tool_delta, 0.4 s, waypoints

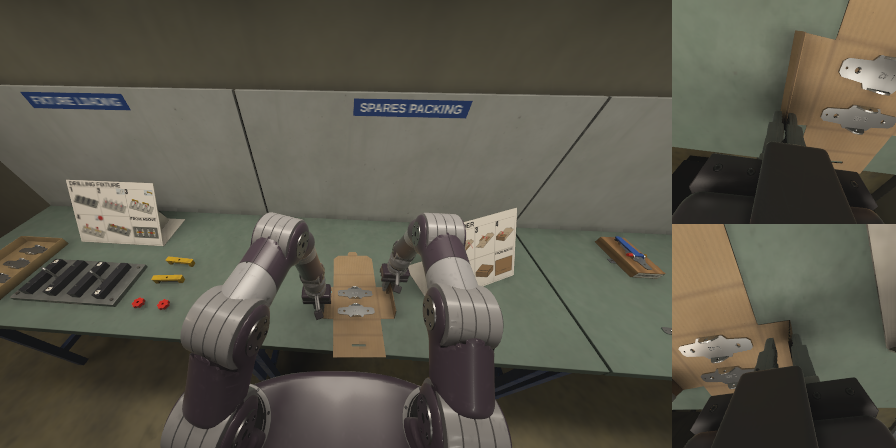R 207 795 462, -6 100 -1, 100 6 0, 24. L -59 795 378, 5 100 -1, 100 -5 -1, 8. Base. Camera 1699, 0 70 72, 100 0 0

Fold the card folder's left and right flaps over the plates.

R500501503499500500477 L501500501503500500493 B500501500
